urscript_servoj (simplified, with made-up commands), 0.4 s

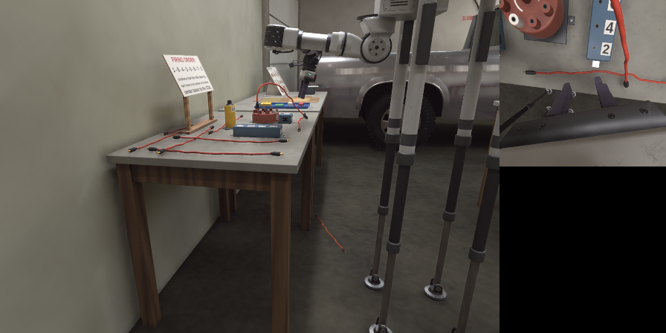R joints -7 98 92 122 -86 -94 -134, 532 -314 943, 23 8 -97, 33 -94 0, 44. Torso joints 663. Base. Camera 354 1305 1102, 26 -92 -31, -96 -26 -3
servoj([-0.1208, 1.7183, 1.6072, 2.1331, -1.4966, -1.6366, -2.3441])
rq_move(153)
set_torso([0.663])
set_base([0.000, 0.000, 0.0000])

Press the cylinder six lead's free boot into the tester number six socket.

servoj([0.0926, 1.5854, 1.5980, 1.8604, -1.5626, -1.5642, -2.5712])
